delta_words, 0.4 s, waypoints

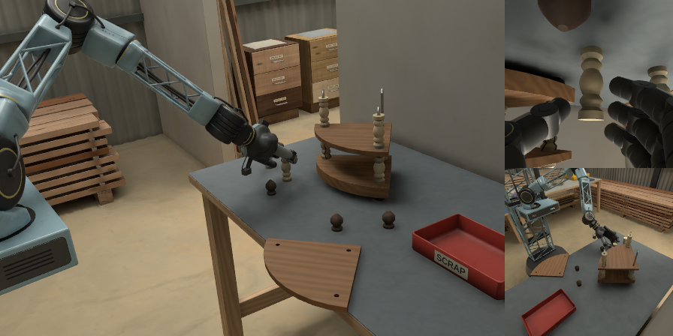R 32 598 1473, 53 62 58, -73 -2 69, 42, tips 0 -33 176, 30 31 178, 0 32 178, -30 31 178. Base. Camera 684, -4 39 92, 99 10 0

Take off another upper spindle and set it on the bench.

R left 8 up 14 near 7 ccw 1 close 1t500500500i500501500m500499500r500500500 B500500500
